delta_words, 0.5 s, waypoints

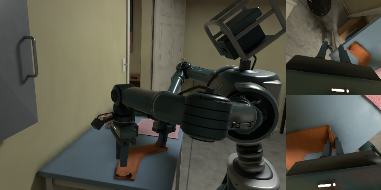R 107 546 1128, -9 99 -6, 87 11 48, 13. L -59 382 685, -4 100 2, -36 -3 93, 36. Base. Camera 561, 0 25 97, 100 -2 0

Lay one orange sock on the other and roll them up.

R left 7 down 4 near 4 close 6 L up 10 near 19 tipnear 1 ccw 5 tipright 2 B500500500
